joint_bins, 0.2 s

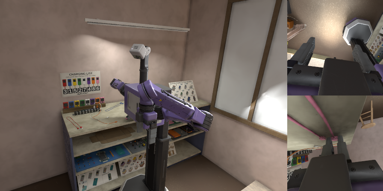R joints 137 88 -98 130 -137 125 101, -6 -366 24, 76 -7 -65, 9 100 0, 15. L joints 70 105 144 116 37 165 124, 308 462 349, 0 0 -100, 0 -100 0, 94. Torso joints 753. Base. Camera 675 1038 753, -49 -81 -30, -86 51 4

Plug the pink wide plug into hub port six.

122 117 122 138 111 140 120 0 128 128 128 128 128 128 128 255 128 128 128 128
